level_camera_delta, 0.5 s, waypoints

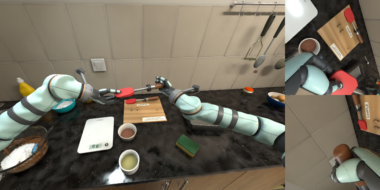R 74 232 474, -48 -71 51, -38 70 61, 0, tips 10 53 91, 18 34 60, 4 31 58. L -97 280 390, 95 -4 31, 1 -99 -16, 0, tips 14 -30 104, 18 -43 104, 3 -41 105. Base. Head -6 33. Camera 565, 0 59 81, 100 0 0

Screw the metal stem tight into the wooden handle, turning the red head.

R499500500500500500500t503522480i499499495m500500498 L502498500619495538500t503464477i498524485m501514491 B500500500 E500500
